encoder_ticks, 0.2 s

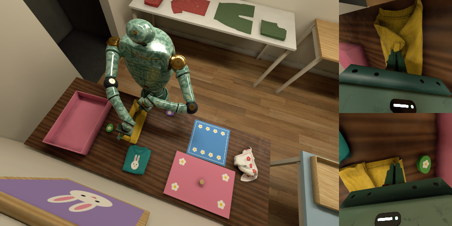R joints 96 -16 -120 40 114 -96 82, 611 -15 38, 24 -38 -89, 6 -91 41, 3. L joints 71 40 -84 127 89 -74 -91, 357 30 57, -1 -50 -86, 28 83 -49, 3. Torso joints 278. Base. Camera 809 386 1124, -41 -10 -90, -32 95 5
3135,1871,680,2501,3344,961,2982,3,2860,2502,1088,3493,3057,1209,1011,3,278,0,0,2048

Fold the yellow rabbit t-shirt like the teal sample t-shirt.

3108,1856,704,2471,3302,936,2985,0,2832,2523,1094,3494,3030,1242,947,2,280,0,0,2048
